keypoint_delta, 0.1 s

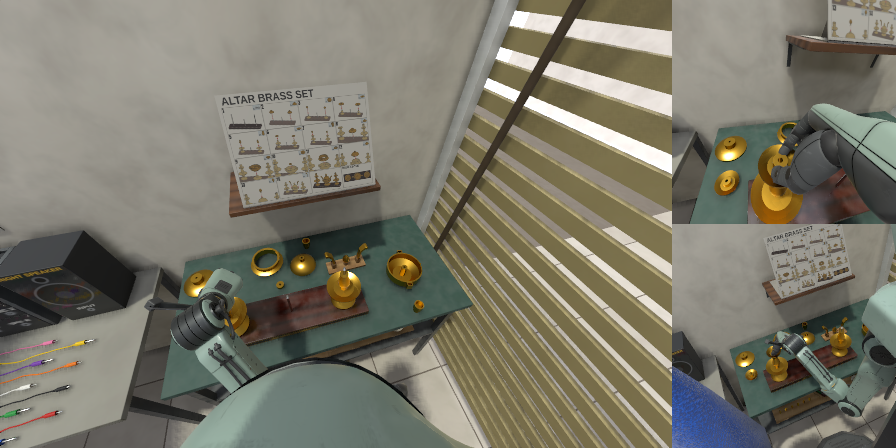R -353 639 324, -49 87 13, 25 0 97, 9, tips 19 36 148, 21 75 150, 8 54 76, -13 52 67. Base. Head -12 46. Camera 902, 0 72 69, 100 0 0

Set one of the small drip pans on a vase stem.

R500500499502501509498501492t502515496i502484495m500500500r500500500 B500500500
